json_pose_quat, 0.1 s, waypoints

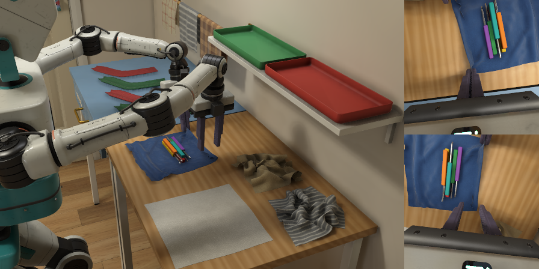R 585 -46 833, -1 6 -100, 100 8 -1, 45. L 579 140 798, 0 -26 -97, -100 0 0, 2. Base. Camera 96 -1138 1554, 34 80 -50, 92 -39 0
{"right": {"position": [0.585, -0.046, 0.833], "rotation": [0.025, -0.678, -0.735, -0.016], "gripper": 0.045}, "left": {"position": [0.579, 0.140, 0.798], "rotation": [0.093, 0.701, -0.701, 0.093], "gripper": 0.002}, "base": [0.000, 0.000, 0.000]}

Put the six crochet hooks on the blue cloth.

{"right": {"position": [0.589, -0.050, 0.832], "rotation": [0.022, -0.678, -0.735, -0.016], "gripper": 0.047}, "left": {"rotation": [0.086, 0.701, -0.703, 0.084], "gripper": 0.004}}
